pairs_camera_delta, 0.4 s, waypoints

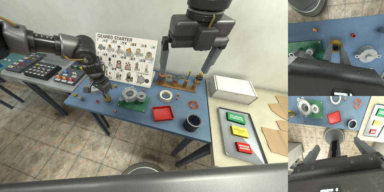R 112 -75 299, 0 63 78, 100 -5 4, 110. L -223 -3 632, 0 63 78, -83 -44 35, 23. Base. Camera 563, 0 -62 -78

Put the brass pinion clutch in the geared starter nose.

R: position x=+0 y=+1 z=-1 rotation rx=+0.1 ry=+0.0 rz=+0.0 | L: position x=+49 y=-48 z=-54 rotation rx=+0.0 ry=+0.0 rz=+0.0 grip=-6
